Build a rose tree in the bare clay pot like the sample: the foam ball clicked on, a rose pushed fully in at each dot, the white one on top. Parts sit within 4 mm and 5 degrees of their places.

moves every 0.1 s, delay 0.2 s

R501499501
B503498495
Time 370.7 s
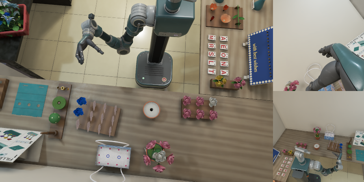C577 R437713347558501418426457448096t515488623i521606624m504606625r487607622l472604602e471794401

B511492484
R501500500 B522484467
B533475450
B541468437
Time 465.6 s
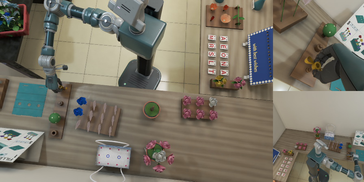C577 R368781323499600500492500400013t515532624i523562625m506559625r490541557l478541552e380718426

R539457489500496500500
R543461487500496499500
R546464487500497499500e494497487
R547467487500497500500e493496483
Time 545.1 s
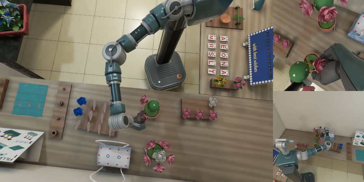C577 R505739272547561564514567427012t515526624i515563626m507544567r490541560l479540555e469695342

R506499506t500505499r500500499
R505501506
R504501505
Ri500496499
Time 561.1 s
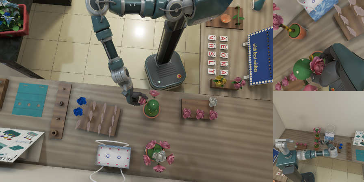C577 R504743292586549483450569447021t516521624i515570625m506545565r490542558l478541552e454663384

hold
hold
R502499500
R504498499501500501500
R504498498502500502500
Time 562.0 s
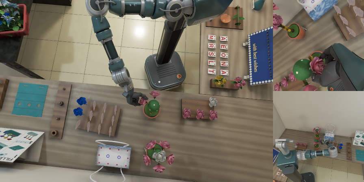C577 R505742292585551484449569449021t515521624i515570625m506545565r490542557l478541552e454663383

Rt500498500i500502500
Rt500497500i500502500
Rt500494500i500506500m500500501r500500501l500500501
Rt500489500i500512500m500499505r500498503
Ri500511500m500500506r500499506l501497503
Ri500507500m500500506r500499505l501497504
Ri500503500m500500504r500500504
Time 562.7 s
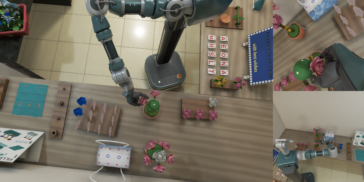C577 R505742292585551484449569449037t515511624i515582625m506544569r490540561l478540554e454663383

Rm500499503
Rr500500502l500500502
Rm500500501
hold
Rl500501501
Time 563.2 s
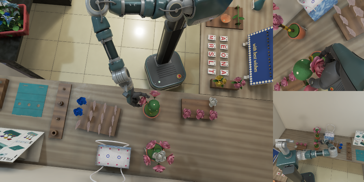C577 R505742292585551484449569449041t515508624i515585625m506543574r490540566l478539559e454663383

hold
Rl500501501
hold
R501499501
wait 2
R500499501
R499498502
R498498503
R497498503
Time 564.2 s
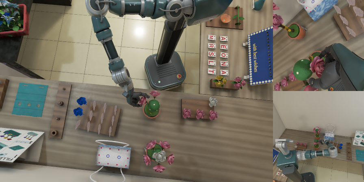C577 R504742292585551484449569449041t515508624i515585625m506543574r490540566l478539559e454663383

R496497504
R491495506
R486493508
R484493509
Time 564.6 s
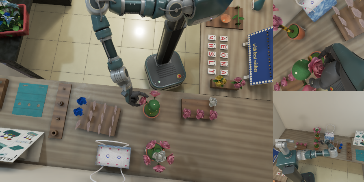C577 R502741293585551484449569449041t515508624i515585625m506543574r490540566l478539559e454662386

R487494508
R493496505
hold
hold
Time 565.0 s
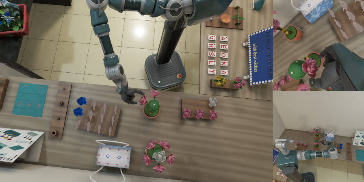C577 R496739296585551484449569449041t515508624i515585625m506543574r490540566l478539559e454660390

hold
hold
R501492501
R501482501
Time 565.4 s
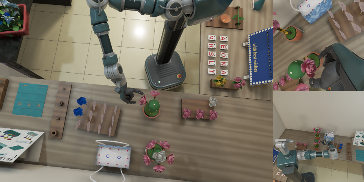C577 R496738296585551484449569449041t515508624i515585625m506543574r490540566l478539559e454660390

R501471501
R502464501
R502458500
R501456500
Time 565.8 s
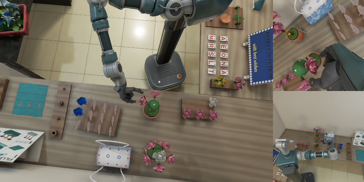C577 R496729296585551484449569449041t515508624i515585625m506543574r490540566l478539559e455657394

R501460500
R501466500
R501476500
R501484501
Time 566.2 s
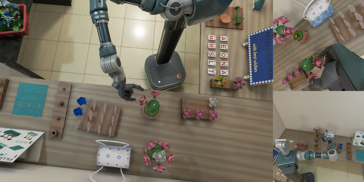C577 R496711296584551484449569449041t515508624i515585625m506543574r490540566l478539559e456654398

R502492501
hold
hold
hold
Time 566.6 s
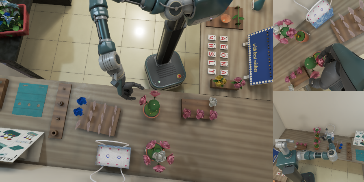C577 R496709296585551484449569449041t515508624i515585625m506543574r490540566l478539559e456654399

hold
B500499501
B498495511
B494488528
B490480548
R499500500 B488475559
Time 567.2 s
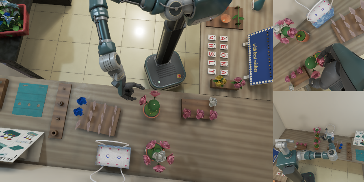C577 R498708294585551486450569447041t515508624i515585625m506543574r490540566l478539559e455654395

B488474561
B489478553
B492485538
B497493517
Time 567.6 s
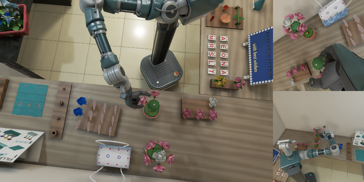C577 R507709285586551501460569440041t515508624i515585625m506543574r490540566l478539559e449654378

hold
hold
hold
hold
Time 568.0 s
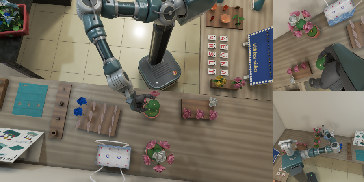C577 R510708283586551503461569439041t515508624i515585625m506543574r490540566l478539559e448654375

hold
hold
hold
hold
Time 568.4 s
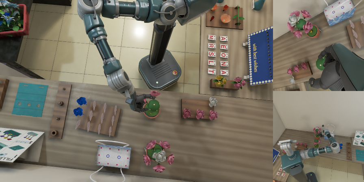C577 R510709283586551503462569439041t515508624i515585625m506543574r490540566l478539559e448654375

R503489500502501499500t500496500i500504500
R506478499505501498500
R512469498509502496500
R517467498513503495500
R522473498517503494500i500501500
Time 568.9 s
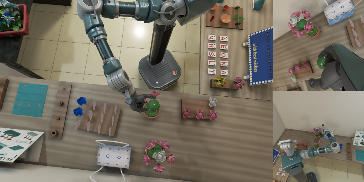C577 R512701283588548505463574444046t515505624i515588625m506543574r490540566l478539559e449654373

R526484498519502494500
R530496500520502495500
R532505502520501497500
R535512505519501499500
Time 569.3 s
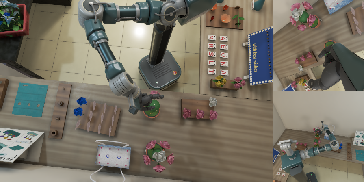C577 R522694282591539512467588466047t515504624i515589625m506543574r490540566l478539559e450657361

R536517506519500501500
R538521509519499503500
R538525511520498505500
R539529513519498507500
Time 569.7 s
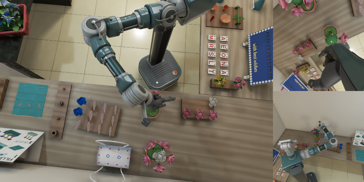C577 R534699284591535521466593488047t515504624i515589625m506543574r490540566l478539559e454670345

R539531514517498509500
R539532516516497511500e538544467
R537532518515496513500e534523472
R534534517513496515500e530509475
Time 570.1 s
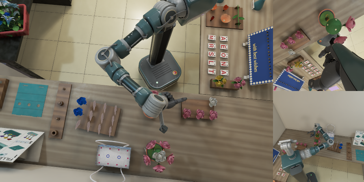C577 R550712290586539534455588513047t515504624i515589625m506543574r490540566l478539559e468698328

R531535517510495516500e528502477
R528535516508495517500e529501478
R525535514506496518500e531501479
R522534512504496519500e532499480
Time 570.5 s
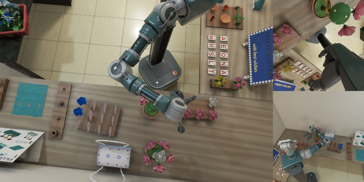C577 R562725295575548545439576522047t515504624i515589625m506543574r490540566l478539559e481700318

R520534511502496519500e532497481
R517533509500496520500e533495482
R515532507498496520500e535494483
R513531504496496519500e536491484
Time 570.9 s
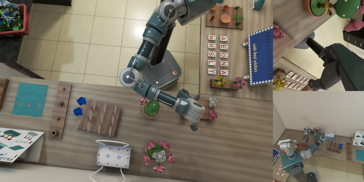C577 R570742300555565552418553521047t515504624i515589625m506543574r490540566l478539559e494700310

R512531502495496519500e536490486
R510530499493497518500e538489487
R510530498491497518500e539489489
R509530496490497517500e540488491
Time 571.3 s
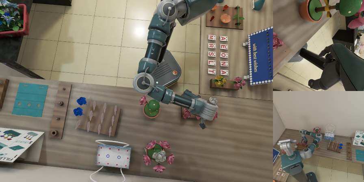C577 R574753300536578551407533515047t515504624i515589625m506543574r490540566l478539559e509696304

R509529495489497517500e543490493
R508528493489498515500e541493496
R507526494490498512500e536498499
R504520496492499509500e529499500
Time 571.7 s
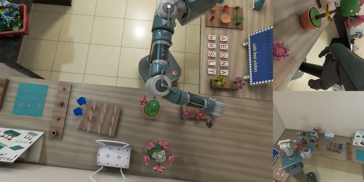C577 R577766298513591540401511508047t515504624i515589625m506543574r490540566l478539559e526692301

R503514498494499506500e519499501
R502507499e510499501
hold
hold
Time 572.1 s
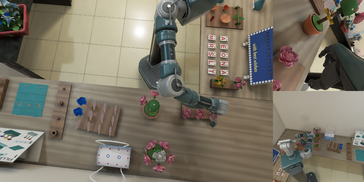C577 R578774295502595531400500506047t515504624i515589625m506543574r490540566l478539559e534691301

hold
hold
R500507493t500503500i500498500
R499515484499501500500t500508501i500493501m500500498r500500499l501500499
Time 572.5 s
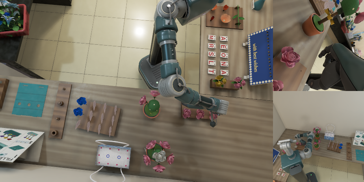C577 R578774295502595531400500506047t515504624i515589625m506543574r490540566l478539559e534691301

R499524475t500503500i500498500m500500501r500500501l501500500
R499527472499501500500t500506500i500495500m500500499r500500499l500500499
R499527475499501501500t500498500i500501500m500500501r500500501l500500501
R499524482i500501500
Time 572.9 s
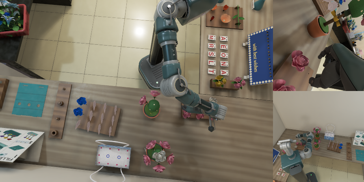C577 R578784284502595531400500508038t515511624i515584626m506544574r490540565l479539559e539697303

R500520489
R500516495t500499500
R500509499
hold
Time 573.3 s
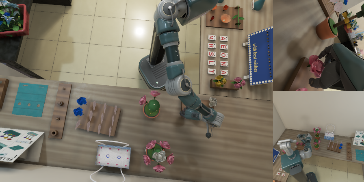C577 R578792280502595531400499508042t515508624i515586626m506543573r490540566l479539560e545704305

hold
Rt500503500i500498500
Rt500505500i500496500
Ri500496500
Rt500504500i500496500
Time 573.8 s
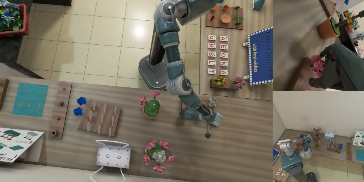C577 R578792280502595530400500508038t515510624i515584626m506543574r490540566l479539560e546704306

Rt500503500i500495500
Rt500503500i500495500
Rt500503500i500495500
Rt500504500i500495500
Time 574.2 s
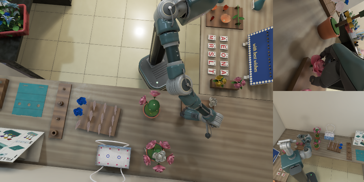C577 R578793280502595530400500508031t515515624i515578626m506543574r490540566l479539560e546704306

Rt500504500i500494500
Rt500504500i500494500
Rt500504500i500494500
Rt500504500i500494500
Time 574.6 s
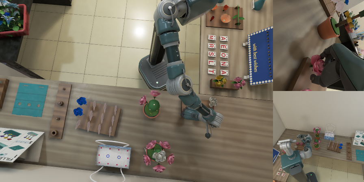C577 R578793280502595530400500508024t515519624i515572626m506543574r490540566l479539560e546704306

Rt500502499i500496499
Rt501507499i501493498m500500498r500500497l500500498
R500498501m500500497
R500490501t500508499i500493499m500500497r500500497l501500497
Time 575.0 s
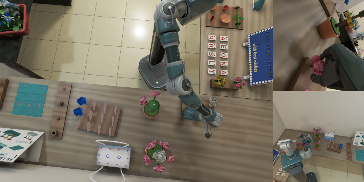C577 R578792280502595530400500508021t515520624i515569625m506543573r490540566l479539559e546704306

R501480501t499506499i500495499m500500497r500500497
R501471502t499504499i500496499m500500497r500500497l501500498e492481493
R500468502m500500497l500500498e491479493
R500472502i500497500r500501498l500501498e493483495
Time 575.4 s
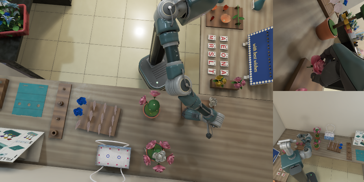C577 R578786279502595530400500508019t515522624i515568625m506544569r490540562l479539556e543700304

R500480501t501503500
R500490501
R500496501t501504500i501495499m500500501
R500499502
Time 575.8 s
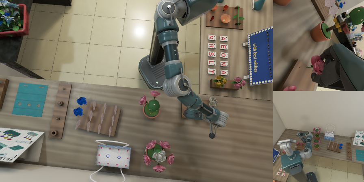C577 R578778279502595530400500508019t515522624i515568625m506543567r491541560l479540554e540694302

hold
hold
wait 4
R499489502499498499500
R499476502497494499500
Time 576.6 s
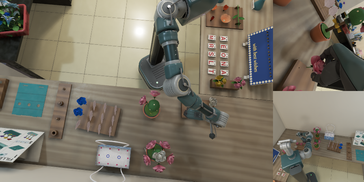C577 R578777280502595530400500508018t515522624i515567625m506543568r491541560l479540554e540694302

R497461501494490498500
R496452501493487497500e479465495
R492447500492485496500
R489447500492484496500
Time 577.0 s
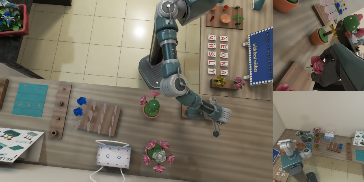C577 R576761279502597523400503493018t515523624i515567625m506543568r491541560l479540554e533684300

R484450499492483495500t500505499i500495499
R481453497492483495500t500506499m500501499
R478457496492483494500i501494499r499501499e457474509
R476461496493483494500t500507499i501493499m500501498l500501499
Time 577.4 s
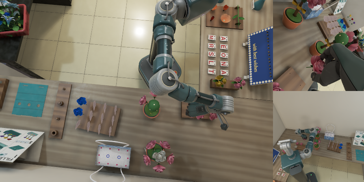C577 R569742277504599511405508469017t515523624i515567625m506544567r491541560l479540554e518671302

R473465495493482493500m500500498r499501498l500501498
R471469494493482493500
R469473494494483492500i501493498m500500499
R468476494495483492500
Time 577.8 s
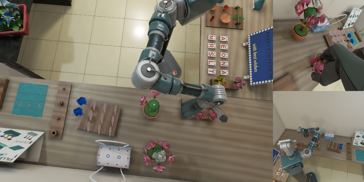C577 R558728274513599503417512446016t515524624i515566625m506544565r490542558l478541553e498664308

R467479493495483492500
R466482493495483492500t500505499i500496499
R465486493495483491500t501504500i500497500m500500501r500500501l500499501
R464489492496483490500m500500502r500500502
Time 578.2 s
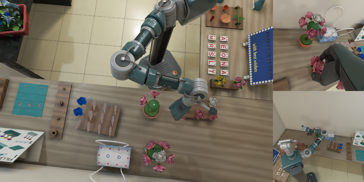C577 R545720271523597501434517427016t515524624i515565625m506544565r490542558l478541553e476668320

R464491492497483490500l501499502
R464494492498483490500t500503499m500500502
R465497493498483490500
R465499493498483490500
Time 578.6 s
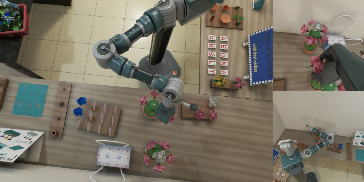C577 R530717267536593504456521413016t515524624i515566626m507544567r490542560l479540554e459677336

R466501494499482490500t500505499i500494499
R467504494499482490500e488519526
R469506494500483490500
R471508494501483490500
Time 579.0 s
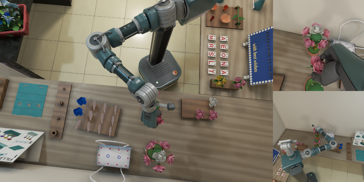C577 R518718265546588512479524405016t515524624i515565626m507544568r490542560l479540555e452684349

R473510496502483490500
R476512497502483490500
R479513498502482491500
R481515499503482491500
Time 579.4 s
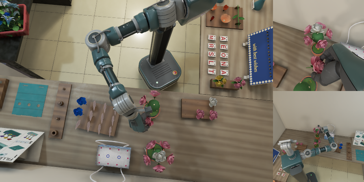C577 R507721263554580526505528404015t515524624i515565626m507544568r490542560l479540555e451687351

R484516500504482491500t500506499
R488517501504483491500t500507499i501494498
R492518503504483492500t501508499i501493498m500500499r500500499l500500499
R495518504505483492500t501508499i501492498m500500498l500501499
